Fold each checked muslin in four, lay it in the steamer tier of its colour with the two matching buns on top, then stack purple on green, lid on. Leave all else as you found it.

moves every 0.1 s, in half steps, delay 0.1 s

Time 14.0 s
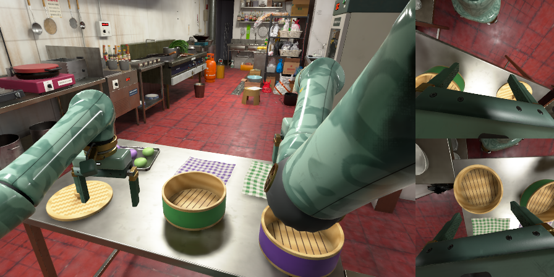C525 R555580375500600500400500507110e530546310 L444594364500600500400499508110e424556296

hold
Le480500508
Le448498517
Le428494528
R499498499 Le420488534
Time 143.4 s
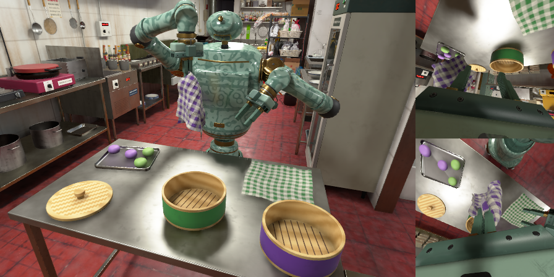C525 R481548483500600499587501549003e429511530 L532583468435571472540500408059e629578503

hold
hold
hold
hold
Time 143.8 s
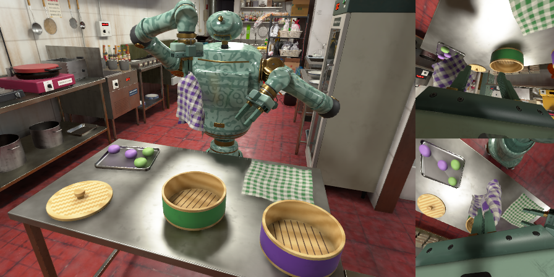C525 R481548483500600499587501549003e429511530 L532583468435571472540500408059e629578503

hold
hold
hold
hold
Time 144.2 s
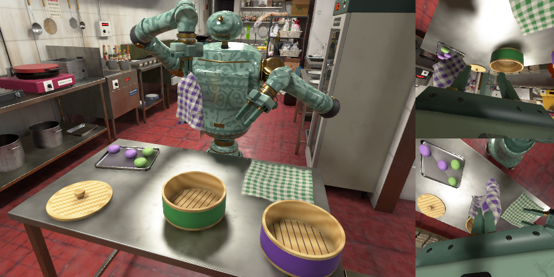C525 R481548483500600499587501549003e429511530 L532583468435571472540500408059e629578503

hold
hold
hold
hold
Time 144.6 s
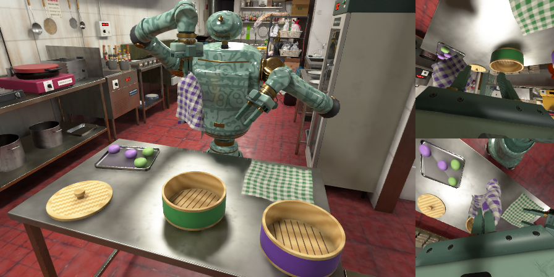C525 R481548483500600499587501549003e429511530 L532583468435571472540500408059e629578503

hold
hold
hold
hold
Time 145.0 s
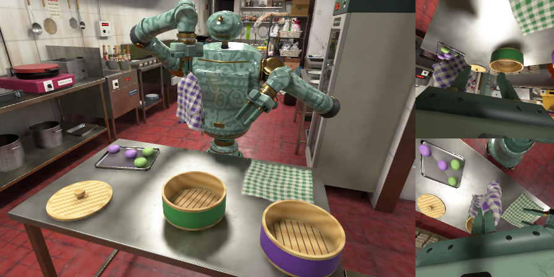C525 R481548483500600499587501549003e429511530 L532583468435571472540500408059e629578503

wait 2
R500500494500512500500 L491498502499496501490
R499500487500524500500 L481498503496492504500
R498500483500532500500 L476498503494492505500
R498502483500534500500 L473498503494490505500
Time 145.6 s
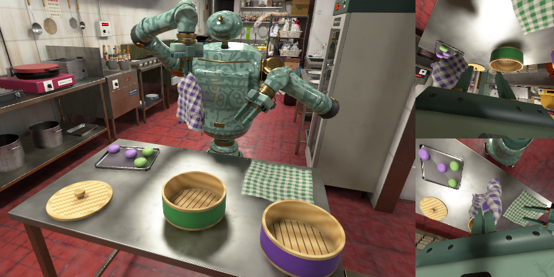C525 R481548481500600500592500538003e430510530 L529583469435569468543499410049e626580502

R501500483499536499500 L473498503494490505500
R499500482499536499500 L471498504494490505500
R499502482500536500500 L473496506494488505500
R499502482500536500500 L473496506495488507500
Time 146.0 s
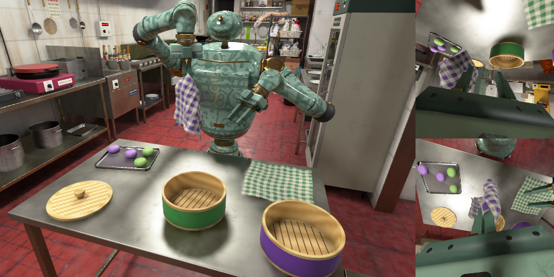C525 R481548477500600500599500512003e433509530 L523583469435565460550497414049e621583500

R499500482500536500500 L473498503494490505500
R497500481500536500500 L473498503494490505500
R499502482500536500500 L473498503494488505500
R499502482500536500500 L473496506495488507500
